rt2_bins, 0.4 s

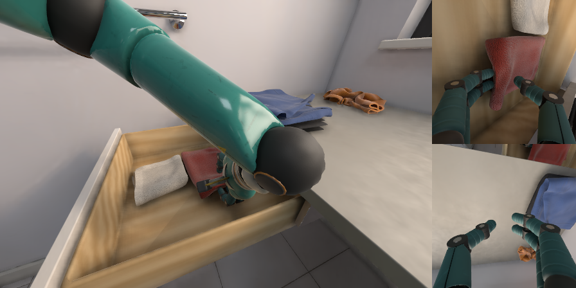R 431 -196 1015, 23 -1 -97, 71 69 16, 27, tips 0 -23 145, 12 21 147, -12 21 147. L 454 72 706, 54 38 -75, 62 42 66, 34, tips 0 26 145, 12 -25 146, -12 -26 147. Base. Head 14 32. Camera 189 22 978, 83 21 -52, 25 -97 0

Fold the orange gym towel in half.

0 128 128 128 128 128 128 201 128 128 128 128 128 128 128 128 128 109 117 150 119 139 130 186 128 128 128 128 128 128 128 128 128 128 128 128 128 128
